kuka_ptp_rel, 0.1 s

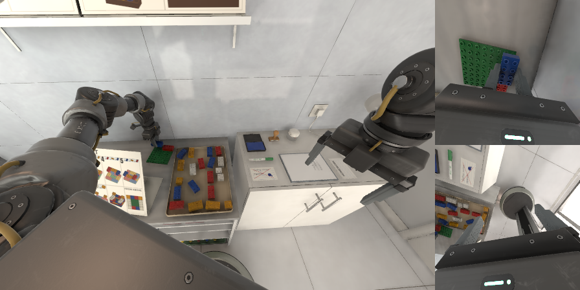R joints 135 24 -103 128 -68 36 -133, 381 -145 404, 0 0 -100, -51 -86 0, 110. L joints 85 49 -125 48 -57 22 22, 543 612 54, 0 0 -100, 96 26 0, 30. Torso joints 751. Base. Camera 124 32 687, 63 27 -73, 39 -92 0

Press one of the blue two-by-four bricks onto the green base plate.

L: GRIP(19.4)
